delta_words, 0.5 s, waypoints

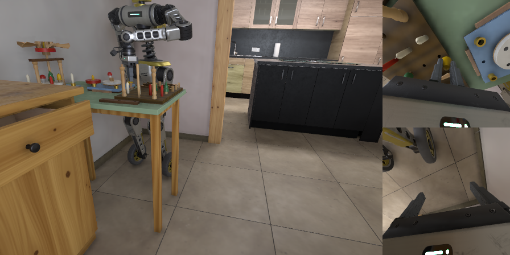R -505 562 1857, 7 100 4, -91 5 41, 110. L -324 170 1149, 0 100 -1, -53 0 85, 18. Base. Camera 1032, 1 36 93, 100 -4 0

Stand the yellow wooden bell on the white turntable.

R right 0 L left 100 up 23 away 66 tipaway 0 close 18
